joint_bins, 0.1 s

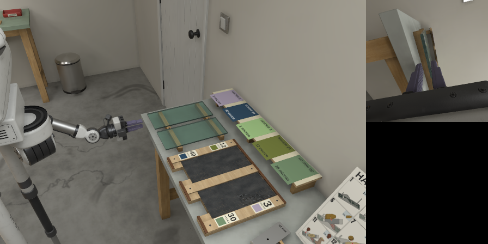R joints -115 84 128 123 86 -32 -63, 643 279 848, 100 1 1, -1 1 100, 18. Torso joints 605. Base. Camera 415 -829 1732, 30 73 -62, 93 -37 1

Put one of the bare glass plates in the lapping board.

132 125 126 125 125 128 133 42 128 128 128 128
